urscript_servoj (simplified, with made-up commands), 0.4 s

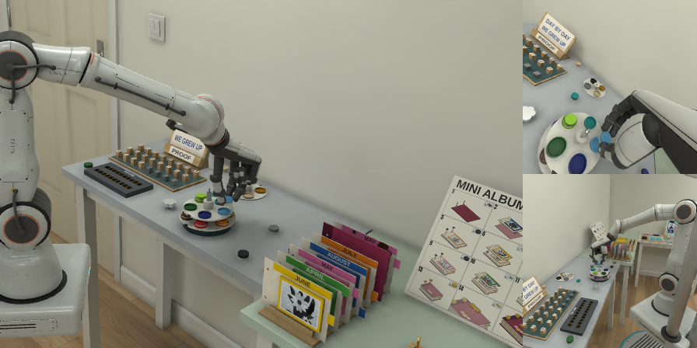R joints -7 -5 118 21 46 -69, 544 156 901, 2 0 -100, 73 68 1, 20, tips 22 43 176, 34 85 178, 9 84 178, -13 58 83, -30 58 76. Torso joints 341. Base. Camera 333 -1245 1595, 19 90 -40, 98 -17 8
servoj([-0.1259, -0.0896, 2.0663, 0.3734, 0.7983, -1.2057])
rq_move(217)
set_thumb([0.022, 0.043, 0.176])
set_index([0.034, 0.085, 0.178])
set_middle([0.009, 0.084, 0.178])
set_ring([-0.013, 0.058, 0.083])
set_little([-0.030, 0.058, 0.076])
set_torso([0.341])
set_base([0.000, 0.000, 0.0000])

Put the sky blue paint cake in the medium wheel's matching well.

servoj([-0.1135, -0.0969, 2.0836, 0.3818, 0.8295, -1.2583])
rq_move(246)
set_thumb([0.023, 0.050, 0.174])
set_index([0.033, 0.081, 0.177])
set_middle([0.008, 0.080, 0.177])
set_ring([-0.015, 0.060, 0.080])
set_little([-0.030, 0.059, 0.073])
